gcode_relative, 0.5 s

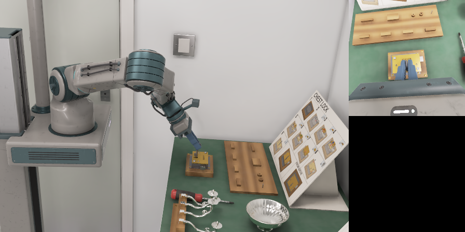R 498 22 94, 59 -7 -81, -11 -99 0, 5. Base. Camera 328 -1328 779, 6 92 -39, 100 -4 4

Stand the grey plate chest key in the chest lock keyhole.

G91 G1 X0.1 Y0.0 Z-9.2 A0.0 B0.0 C0.0 S0.1
